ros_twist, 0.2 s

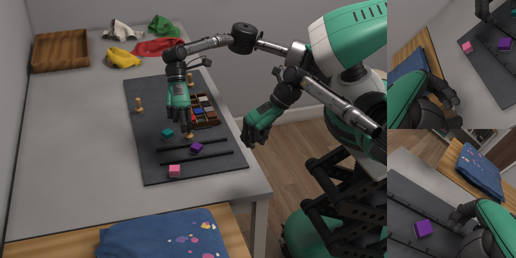R 629 -111 904, 1 1 -100, 13 99 1, 42, tips 15 18 125, 24 75 126, 6 75 126, -10 40 66, -21 39 60. L 463 94 942, -2 0 -100, -100 0 2, 15, tips 15 -32 125, 24 -62 126, 6 -62 125, -10 -40 66, -21 -39 59. Base. Camera 860 1093 1721, -17 -81 -56, -97 24 -4

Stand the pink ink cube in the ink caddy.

right_twist: {linear: {x: 0.099, y: 0.193, z: 0.001}, angular: {x: -0.01, y: 0.00, z: -0.18}}
right_gripper: {position: 0.042}
right_thumb: {thumb_x: 0.000, thumb_y: 0.000, thumb_z: 0.000}
right_index: {index_x: 0.000, index_y: 0.000, index_z: 0.000}
right_middle: {middle_x: 0.000, middle_y: 0.000, middle_z: 0.000}
right_ring: {ring_x: 0.000, ring_y: 0.000, ring_z: 0.000}
right_little: {little_x: 0.000, little_y: 0.000, little_z: 0.000}
left_twist: {linear: {x: 0.000, y: 0.000, z: 0.000}, angular: {x: 0.00, y: 0.00, z: 0.00}}
left_gripper: {position: 0.016}
left_thumb: {thumb_x: 0.000, thumb_y: 0.000, thumb_z: 0.000}
left_index: {index_x: 0.000, index_y: 0.000, index_z: 0.000}
left_middle: {middle_x: 0.000, middle_y: 0.000, middle_z: 0.000}
left_ring: {ring_x: 0.000, ring_y: 0.000, ring_z: 0.000}
left_little: {little_x: 0.000, little_y: 0.000, little_z: 0.000}
cmd_vel: {linear: {x: 0.000, y: 0.000}, angular: {z: 0.00}}
